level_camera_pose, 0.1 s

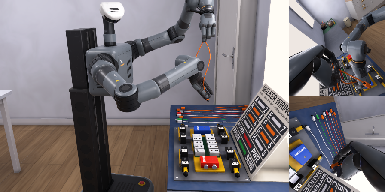R 284 413 1261, 58 78 -24, 14 19 97, 0, tips 15 39 121, 25 58 125, 6 54 124, -13 51 121. L 276 153 1282, 0 100 -1, 6 1 100, 0, tips 17 -39 108, 24 -50 109, 6 -45 64, -14 -42 56. Base. Camera 623, -1 30 95, 100 5 0
R571603565558578476514519597000t500500500i500500500m500500500r500500500 L569538571500600499506501600000t500500500i500500500m500500500r500500500 B500500500

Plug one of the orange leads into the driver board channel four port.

R570605553555581482520508598000t509529485i498474488m500490494r500501500 L570544562500600499506501600000t502489493i499510492
